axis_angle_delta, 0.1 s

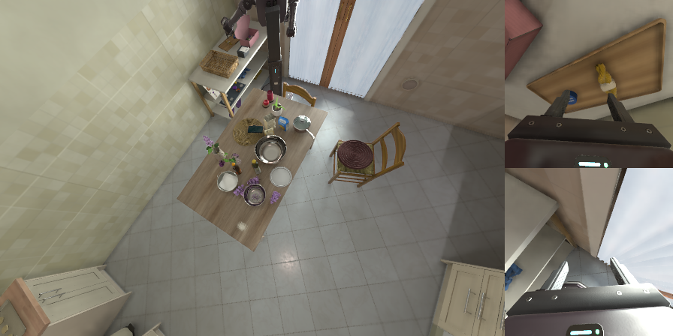R 401 -213 147, 53 5 -85, 9 -100 0, 80. L 452 543 95, 40 7 -91, -22 98 -1, 71. Base. Camera -2033 103 1544, 36 14 -92, -4 -99 -16

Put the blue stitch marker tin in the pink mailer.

right position: 0.0 0.0 0.0; rotation: 0.29 -0.82 0.49 0.1
left position: 5.0 -1.8 0.1; rotation: 0.34 -0.93 -0.16 3.0
base: 0.0 0.0 0.0
